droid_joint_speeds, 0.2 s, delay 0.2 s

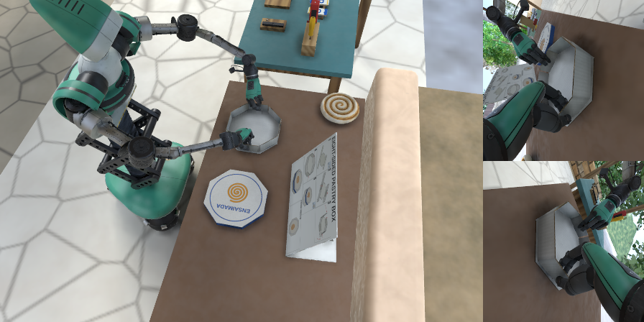R joints 81 27 -89 59 114 -44 -88, 649 -60 40, 41 5 -91, -11 99 1, 8, tips 14 34 124, 24 58 125, 6 57 123, -10 43 56, -22 42 51. L joints 79 37 -83 58 118 -51 -99, 655 181 41, 41 -3 -91, 7 100 0, 8, tips 14 -35 125, 23 -58 126, 7 -58 125, -10 -42 56, -22 -41 51. Torso joints 239. Base. Camera 869 -960 1405, -14 51 -85, 98 20 -5

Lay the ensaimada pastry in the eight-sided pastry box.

[0.16, 0.19, -0.01, 0.36, -0.11, -0.05, 0.29, 0.36, -0.001, -0.048, 0.000, 0.000, 0.051, 0.000, 0.000, 0.053, -0.002, 0.000, 0.000, 0.000, 0.000, 0.001, -0.005, 0.13, 0.21, 0.01, 0.37, -0.11, -0.05, 0.28, 0.39, -0.001, 0.053, 0.001, 0.000, -0.053, 0.000, 0.000, -0.054, -0.001, 0.000, 0.000, 0.000, -0.001, -0.002, -0.007, 0.000, 0.000, 0.000, 0.00]
